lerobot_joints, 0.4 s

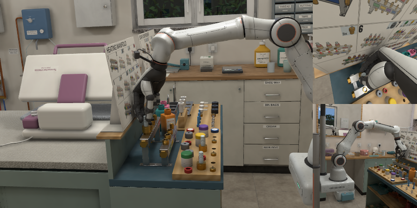R joints -1 23 75 -27 73 35, 735 33 1040, -7 39 -92, 65 -68 -34, 14, tips 21 49 177, 34 83 177, 9 85 179, -14 57 91, -30 55 82. Torso joints 442. Base. Camera 450 1349 1435, 17 -95 -25, -98 -17 -5
{"j1.pos": -0.9, "j2.pos": 23.4, "j3.pos": 74.8, "j4.pos": -26.9, "j5.pos": 73.4, "j6.pos": 35.1, "grip.pos": 10, "thumb_x.pos": 21.2, "thumb_y.pos": 48.6, "thumb_z.pos": 176.8, "index_x.pos": 33.6, "index_y.pos": 82.5, "index_z.pos": 177.1, "middle_x.pos": 9.0, "middle_y.pos": 84.7, "middle_z.pos": 178.6, "ring_x.pos": -13.8, "ring_y.pos": 56.7, "ring_z.pos": 90.6, "little_x.pos": -30.0, "little_y.pos": 55.3, "little_z.pos": 82.1, "t1.pos": 441.5, "forward.pos": 0.0, "left.pos": 0.0, "turn_left.pos": 0.0}

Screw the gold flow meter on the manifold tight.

{"j1.pos": -4.1, "j2.pos": 22.8, "j3.pos": 75.6, "j4.pos": -36.5, "j5.pos": 78.6, "j6.pos": 59.3, "grip.pos": 0, "thumb_x.pos": 23.8, "thumb_y.pos": 71.2, "thumb_z.pos": 169.4, "index_x.pos": 32.1, "index_y.pos": 72.9, "index_z.pos": 174.3, "middle_x.pos": 8.2, "middle_y.pos": 74.4, "middle_z.pos": 173.4, "ring_x.pos": -13.9, "ring_y.pos": 56.7, "ring_z.pos": 89.0, "little_x.pos": -29.2, "little_y.pos": 56.7, "little_z.pos": 79.8, "t1.pos": 441.5, "forward.pos": -0.1, "left.pos": 0.0, "turn_left.pos": 0.0}
